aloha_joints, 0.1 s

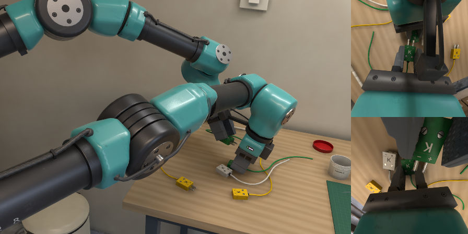R joints -14 86 19 -3 85 -106, 824 -20 18, -15 25 -96, 85 53 0, 24. L joints -9 65 53 18 54 -81, 819 49 75, 11 -59 -80, -98 -19 1, 24. Camera 247 -541 537, 50 73 -46, 84 -54 6
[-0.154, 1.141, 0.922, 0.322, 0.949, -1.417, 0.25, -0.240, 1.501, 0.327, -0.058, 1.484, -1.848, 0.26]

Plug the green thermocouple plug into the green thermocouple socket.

[-0.154, 1.141, 0.922, 0.322, 0.948, -1.417, 0.13, -0.244, 1.488, 0.329, -0.058, 1.494, -1.844, 0.13]
